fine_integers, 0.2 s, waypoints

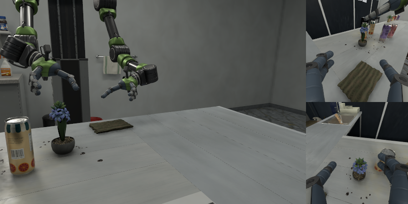R 843 -143 205, 84 21 -49, 28 -96 6, 100, tips 0 -59 145, 12 57 147, -12 57 147. L 710 96 135, 67 -67 -32, -73 -68 -7, 111, tips 0 65 146, 12 -63 147, -12 -63 147. Camera 1604 -184 324, -87 44 -22, 44 90 2
84306,-14287,20489,-26027,-4106,-15334,9962,0,-5924,14546,1151,5749,14699,-1152,5748,14699,71022,9625,13550,20605,-9499,15181,11089,0,6457,14581,1151,-6342,14657,-1152,-6341,14657

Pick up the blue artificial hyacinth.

85274,-14980,20441,-25627,-2527,-16300,9988,0,-5908,14611,1151,5784,14694,-1151,5784,14694,70785,8678,13715,20072,-8354,15532,11177,0,6486,14574,1152,-6433,14633,-1151,-6433,14633
